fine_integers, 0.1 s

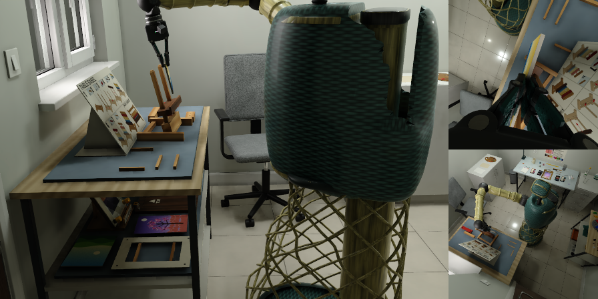R 679 -194 1102, -16 -10 -98, 84 51 -19, 5. Base. Camera -242 1325 1347, 39 -86 -33, -92 -40 -2
67933,-19393,110173,-14922,-26540,2559,546,0,0,0

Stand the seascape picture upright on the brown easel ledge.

71416,-23936,109018,-16671,-25225,2568,0,0,0,0
